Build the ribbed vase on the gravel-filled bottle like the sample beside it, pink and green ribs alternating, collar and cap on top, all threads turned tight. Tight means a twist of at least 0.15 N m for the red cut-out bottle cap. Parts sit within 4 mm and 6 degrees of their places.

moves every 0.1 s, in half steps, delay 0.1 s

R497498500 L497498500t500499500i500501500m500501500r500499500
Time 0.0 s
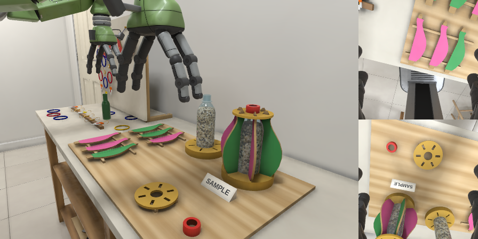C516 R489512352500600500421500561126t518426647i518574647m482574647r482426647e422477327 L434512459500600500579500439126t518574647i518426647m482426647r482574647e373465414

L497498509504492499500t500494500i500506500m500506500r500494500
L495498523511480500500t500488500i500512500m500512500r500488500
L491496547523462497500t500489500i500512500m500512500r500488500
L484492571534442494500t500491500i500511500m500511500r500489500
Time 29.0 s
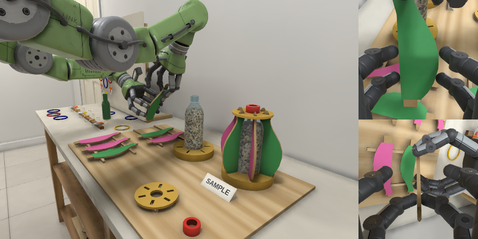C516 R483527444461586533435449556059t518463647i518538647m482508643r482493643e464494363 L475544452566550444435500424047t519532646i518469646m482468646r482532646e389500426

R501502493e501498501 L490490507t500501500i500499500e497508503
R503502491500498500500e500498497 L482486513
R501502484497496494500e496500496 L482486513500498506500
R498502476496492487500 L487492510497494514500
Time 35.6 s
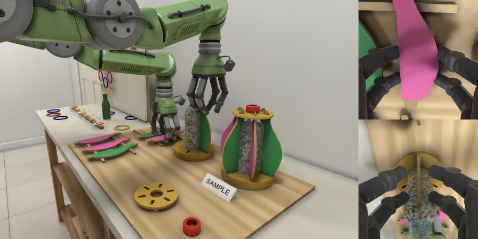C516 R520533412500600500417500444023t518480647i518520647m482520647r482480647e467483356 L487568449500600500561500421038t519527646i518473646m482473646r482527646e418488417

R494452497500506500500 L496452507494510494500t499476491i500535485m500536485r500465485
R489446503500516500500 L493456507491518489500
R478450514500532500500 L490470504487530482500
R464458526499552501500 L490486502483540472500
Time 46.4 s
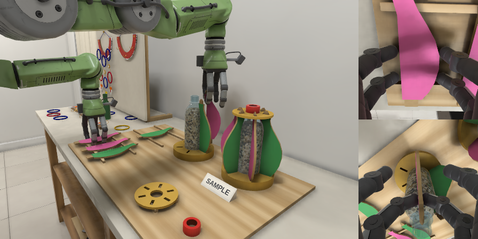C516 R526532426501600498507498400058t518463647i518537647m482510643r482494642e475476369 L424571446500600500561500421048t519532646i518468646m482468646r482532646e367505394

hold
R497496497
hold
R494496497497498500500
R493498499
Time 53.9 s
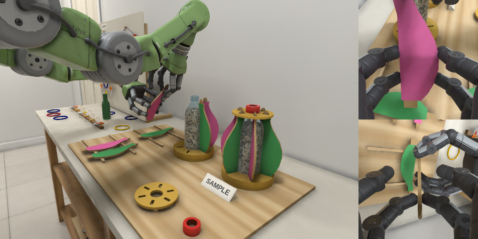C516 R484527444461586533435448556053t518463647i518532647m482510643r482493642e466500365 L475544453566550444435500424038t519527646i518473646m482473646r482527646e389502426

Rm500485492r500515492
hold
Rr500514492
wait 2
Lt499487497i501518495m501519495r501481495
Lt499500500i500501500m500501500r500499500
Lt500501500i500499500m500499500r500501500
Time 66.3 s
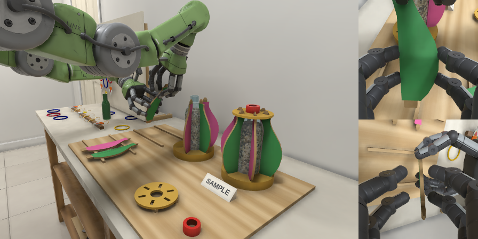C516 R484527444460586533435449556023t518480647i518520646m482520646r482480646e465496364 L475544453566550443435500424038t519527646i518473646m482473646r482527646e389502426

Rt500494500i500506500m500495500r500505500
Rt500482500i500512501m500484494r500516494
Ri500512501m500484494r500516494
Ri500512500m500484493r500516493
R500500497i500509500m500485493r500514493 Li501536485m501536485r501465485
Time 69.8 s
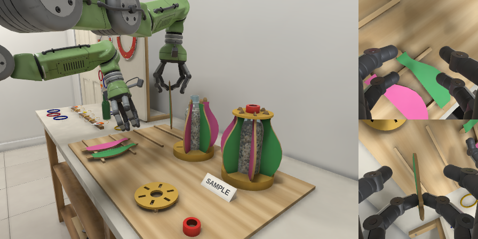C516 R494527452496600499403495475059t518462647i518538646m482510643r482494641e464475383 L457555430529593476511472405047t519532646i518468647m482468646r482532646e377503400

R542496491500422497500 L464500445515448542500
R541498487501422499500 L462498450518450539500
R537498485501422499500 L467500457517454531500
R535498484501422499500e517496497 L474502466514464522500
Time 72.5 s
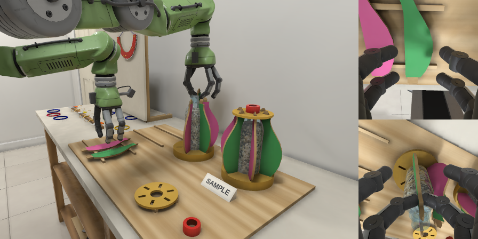C516 R517529437504600499590496456059t518462647i518538646m482510643r482494641e471475374 L446557418500600500561500420047t519532646i518468647m482468646r482532646e373499393

R497496500499498496500
R497498500499498496500
R499500501499500496500
R499500501499500496500
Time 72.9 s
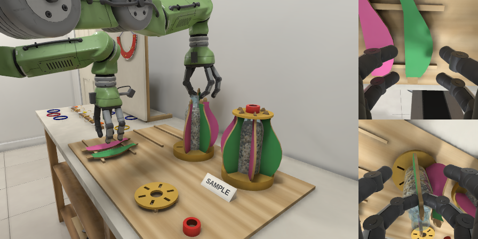C516 R517529437507600498590493457059t518462647i518538646m482510643r482494641e470475375 L446557418500600500561500420047t519532646i518468647m482468646r482532646e373499393

hold
R499500499499498499500
hold
hold
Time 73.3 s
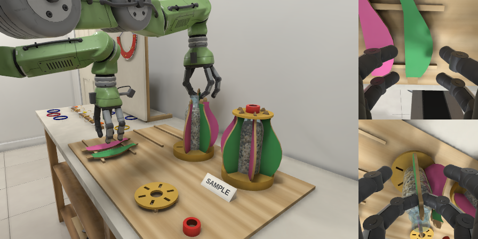C516 R517529438508600497590491458059t518462647i518538646m482510643r482494641e470475375 L446557418500600500561500420047t519532646i518468647m482468646r482532646e373499393

hold
L499506499
R497500497 L499514499
R497502497501502499500 L496526499
R499504499 L496534499
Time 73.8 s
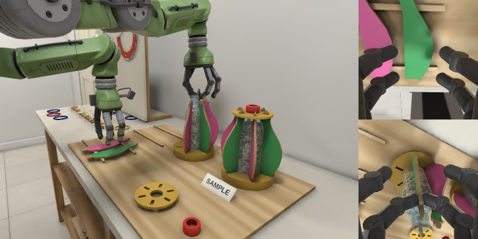C516 R517530437509600497590491457059t518462647i518538646m482510643r482494641e469475375 L446560418500600500561500420047t519532646i518468647m482468646r482532646e373500393

R499506499 L499540499
R499508499 L499540499
R499512499 L497534497
R499514499 L499524499
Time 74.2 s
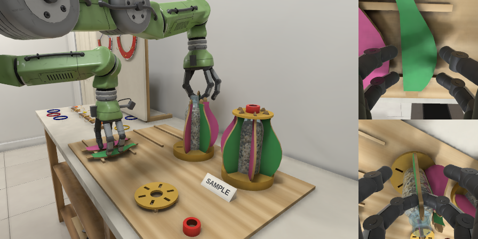C516 R517532438509600498590491457059t518462647i518538646m482510643r482494641e469476375 L446569417500600500561500421047t519532646i518468647m482468646r482532646e373502393

R497516497 L499516499
R497514497 L499510499
R499508499
R499504499
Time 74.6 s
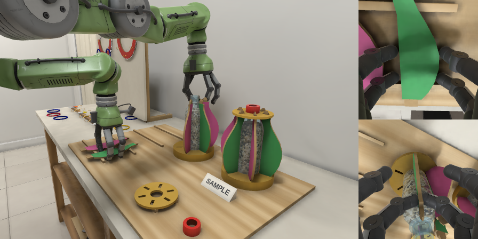C516 R517535438509600498590491457059t518462647i518538646m482510643r482494641e469478374 L446571417500600500561500421047t519532646i518468646m482468646r482532646e373503393

R499502499 Li500499500
hold
hold
hold
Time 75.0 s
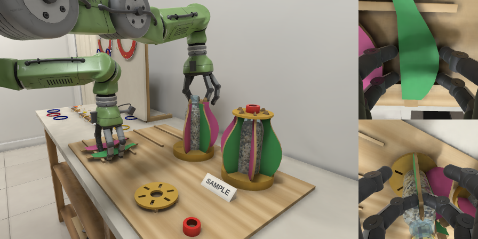C516 R517535438509600498590491457059t518462647i518538646m482510643r482494641e469478374 L446571417500600500561500420048t519532646i518468646m482468646r482532646e373503393

hold
hold
hold
hold
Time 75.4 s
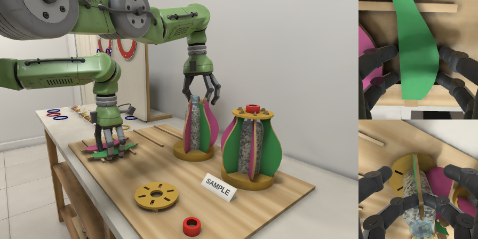C516 R517535438509600498590491457059t518462647i518538646m482510643r482494641e469478374 L446571417500600500561500420048t519532646i518468646m482468646r482532646e373503393

hold
hold
hold
Li500499501
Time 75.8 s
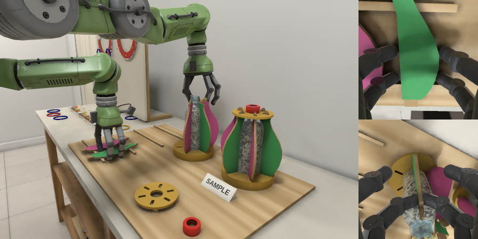C516 R517535438509600498590491457059t518462647i518538646m482510643r482494641e469478374 L446571417500600500561500420048t519532646i518468646m482468646r482532646e373503393

hold
hold
hold
hold
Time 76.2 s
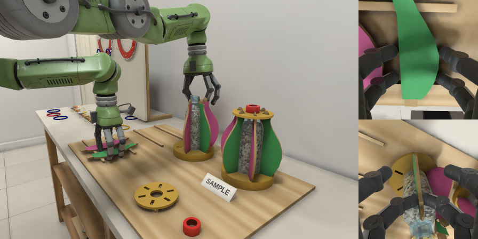C516 R517535438509600498590491457059t518462647i518538646m482510643r482494641e469478374 L446571417500600500561500420048t519532646i518468647m482468646r482532646e373503393

Li500498500
hold
hold
hold
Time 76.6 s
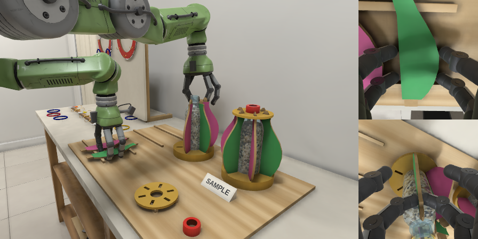C516 R517535438509600498590491457059t518462647i518538646m482510643r482494641e469478374 L446571417500600500561500420048t519532646i518467647m482468646r482532646e373503393

hold
hold
hold
hold
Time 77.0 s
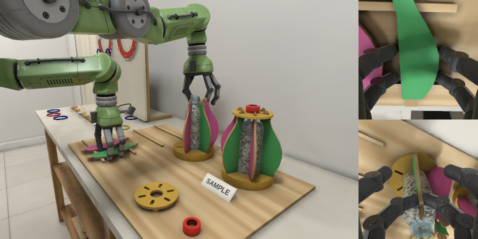C516 R517535438509600498590491457059t518462647i518538646m482510643r482494641e469478374 L446571417500600500561500420048t519532646i518467647m482468646r482532646e373503393

Li500499500
Rt500502500i500498500m500502502r500496503 Lt500499501i500501500m500501501r500499501
Rt500507500i500493501m500507504r500490506 Lt500496501i500505500m500504501r500496501
Rt500512500i500488500 Lm500505500
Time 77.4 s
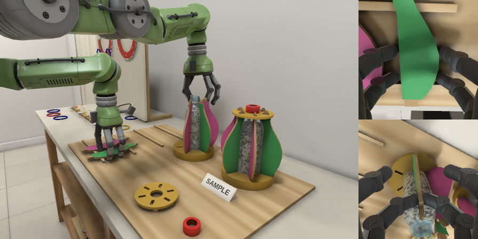C516 R517535438509600498590491457055t518465647i518536647m482512645r482491644e469478374 L446571417500600500561500420046t519531647i518468647m482468647r482531647e373503393

Rt500512500i500488500m500505502r500493503 Lt500494500i500505500m500506500r500495500
Rt500511500i500488500 Lt500496499i500505499m500505499r500495499
Rt500505498i500492498m500495497r500503497 Lt500484495i500521493m500521494r500479493
Rt500501500i500499500m500504500r500495500 Lt500475490i500535486m500535486r500466486
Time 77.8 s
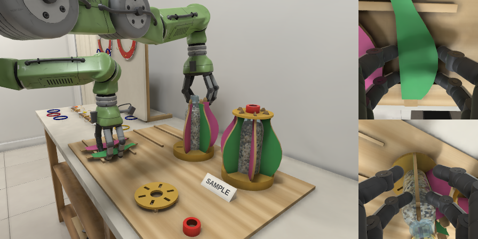C516 R517535438509600498590491457028t518478646i518522646m482516646r482485646e469478374 L446571417500600500561500421040t519527647i518471646m482471647r482527646e373503393

Rt500502500i500498500m500504500 Lt499475490i500535485m500535485r500466486
Lt499478491i500533487m500532487r500469488
R499494499 L499492499t499479492i500531488m500531488r500471489
R500488500 L497482500t500480493i500530489m500530489r500472489
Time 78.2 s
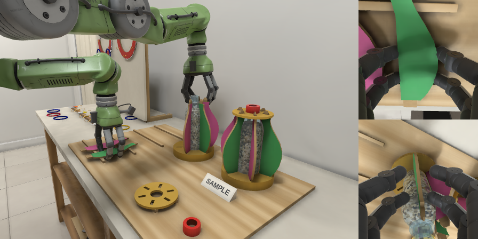C516 R517535438509600498590491457024t518480646i518521646m482519646r482480646e469478374 L446571417500600500561500420038t519526646i518472646m482472646r482526646e373503393

R501474501 L497468503
R500460503 L499456504499502499500
R499450504500508500500 L506454511496512493500r500472490
R496448504500518500500 L516460518490522487500
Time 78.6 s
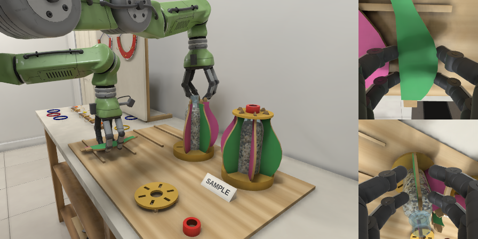C516 R517528438509600497589491455024t518480646i518520646m482520646r482480646e470474376 L446563419502600499558497418038t519526646i518472646m482472646r482526646e372501393

R493456502503534500500 L529476528484534479500
R489466497504552501500 L540490533483544469500
R483480495506568503500 L544498538484550462500
R480488495507580501500 L547498543484552456500
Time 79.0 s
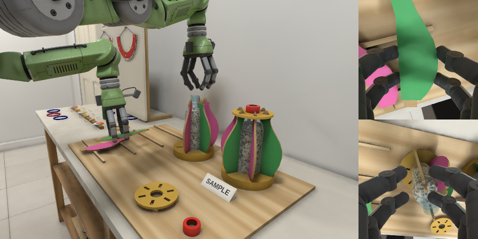C516 R515520439507600498568493427024t518480646i518520646m482520646r482480646e469472376 L455560425520597483529478407038t519526646i518472646m482472646r482526646e375502397

R477492492506586503500 L546494545487554454500
R477492492507588504500 L545486546491552449500
R477494492506590503500 L542480549495550448500
R477494492504590504500 L539474552498546445500
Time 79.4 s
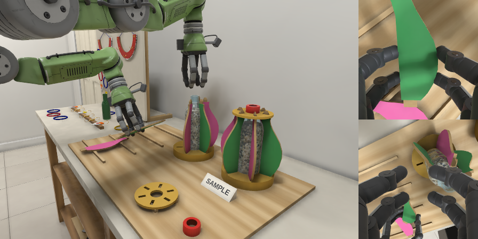C516 R511519437504600499510499401024t518480646i518520646m482520646r482480646e468476374 L465557435542583464482469407038t519526646i518472646m482472646r482526646e381505406

R476494493504588507500 L536466555501544442500
R477494495504588507500e499508496 L531462558502540441500e516498535
R476494496504586510500 L525462555505534443500
R475494498506584514500e500496489 L519464549505530449500
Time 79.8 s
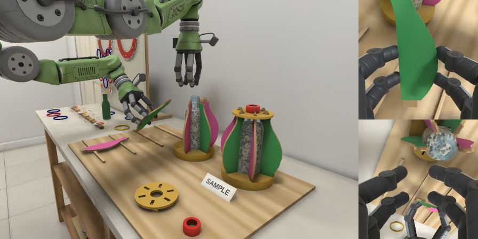C516 R506518437499600502448501415024t518480646i518520646m482520646r482480646e467479373 L472549447560562450446485417038t519526646i518472646m482472646r482526646e386504418

R475496500509582520500e501488493 L513470538504520462500e518496548
R475498500509580522500 L507480524502512475500
R473498502507580527500 L502490510503506486500
R472496503506578531500
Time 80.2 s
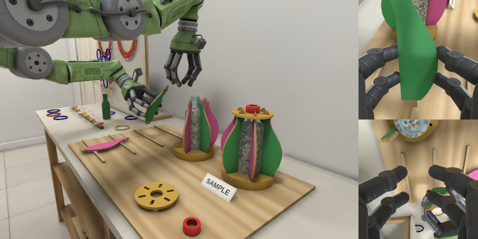C516 R500518438487598512409493458024t518480646i518520646m482520646r482480646e467481370 L475544453566550444435500424038t519526646i518472646m482472646r482526646e388503426

R470500502503578534500 L500498497
R472500503501578534500
R473498505498576537500
R473500505495572540500
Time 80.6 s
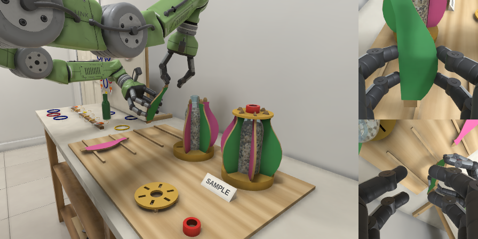C516 R494518439473593524406469513024t518480646i518520646m482520646r482480646e468490367 L475544453566550444435500424038t519526646i518472646m482472646r482526646e388503425

R473504505492566537500e506532491 Le503496503
R472508506492556534500
R473516507493542527500
R476526510495530520500
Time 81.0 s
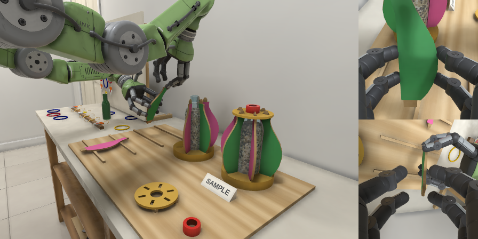C516 R488520441463587532429451550024t518480646i518520646m482520646r482480646e468497365 L475544453566550444435500424038t519526646i518472646m482472646r482526646e388503425

R479530513497516511500
R482530513
R486524509
R490516504
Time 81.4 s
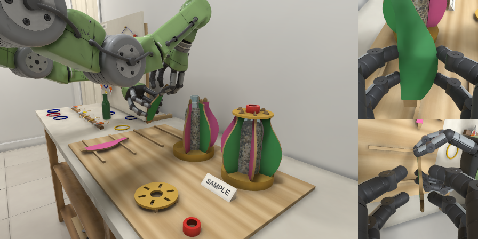C516 R484526444461585534435448556024t518480646i518520646m482520646r482480646e466501365 L475544453566550444435500424038t519526646i518472646m482472646r482526646e388503425

R496508501 L499498499
R499502499
hold
hold
Rt500492500i500506500m500495500r500505500
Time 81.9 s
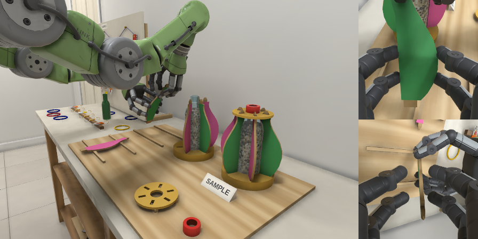C516 R484527444461585534435448555024t518480646i518520646m482520646r482480646e466502365 L475544453566550444435500424038t519526646i518472646m482472646r482526646e388503426

Rt500482500i500512500m500484494r500516494
Ri500512500m500484494r500516494
Ri500513500m500484493r500516493 Li501529489m501529489r501473490
Rm500485492r500514493
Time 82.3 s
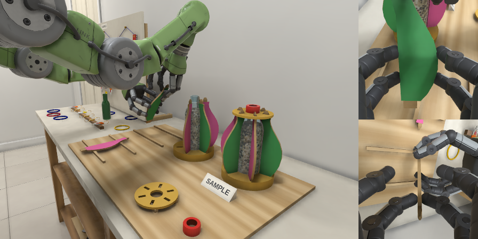C516 R484527445461585534435448555053t518463646i518532647m482510643r482493642e466502365 L475544453566550444435500424038t519526646i518472646m482472646r482526646e388503426

Rm500485492r500515492
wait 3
Lt499490497i500516496m500516496r500486496
Lt499500500i500501500m500501500r500499500
Lt500501500i500499500m500499500r500501500
Lt500501500i500499500m500499500r500501500
Lt501501500i500499500m500499500r500502500
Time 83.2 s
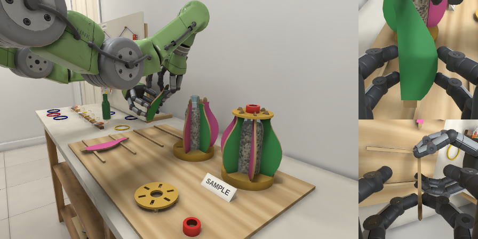C516 R484527444461586534435448555059t518462646i518537647m482509643r482494642e466502365 L475544453566550444435500424044t519529646i518469647m482469647r482529646e388503426

Lt500502500i500498500m500498500r500502500
Lt500502500i500498500m500498500r500502500
hold
Lt500501500r500502500
Lt500501500
Lr500502500
Lt499501500
L497498500
